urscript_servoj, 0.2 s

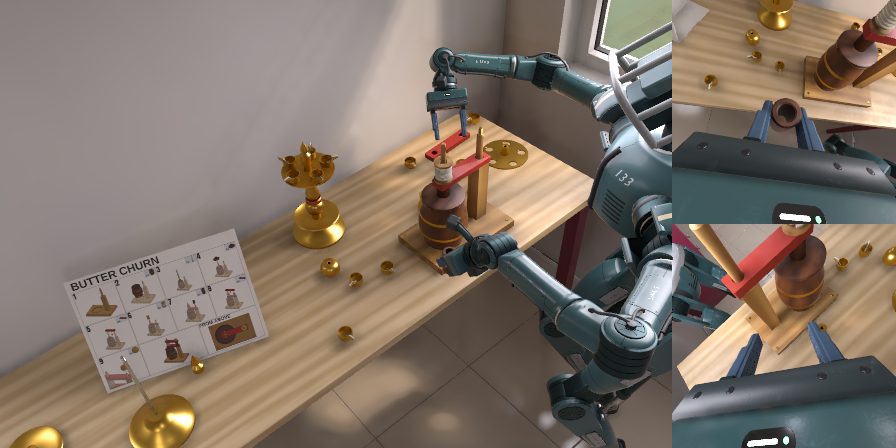R joints 72 62 -58 71 -58 101 -84, 477 -338 1016, -12 69 -71, 99 17 0, 65. L joints 114 62 -111 119 -85 40 7, 482 147 1034, 45 -54 -71, -77 -63 0, 32. Torso joints 373. Base. Camera 490 1153 2141, 17 -70 -70, -99 -12 -11
servoj([1.2530, 1.0767, -1.0167, 1.2472, -1.0063, 1.7653, -1.4674]) # right
rq_move(105) # right
servoj([1.9832, 1.0806, -1.9370, 2.0839, -1.4861, 0.7037, 0.1156]) # left
rq_move(180) # left
set_torso([0.373])
set_base([0.000, 0.000, 0.0000])

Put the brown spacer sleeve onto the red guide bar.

servoj([1.2530, 1.0767, -1.0165, 1.2464, -1.0059, 1.7655, -1.4680]) # right
servoj([1.9768, 0.9583, -1.8660, 2.0807, -1.3792, 0.7134, 0.0458]) # left
rq_move(254) # left
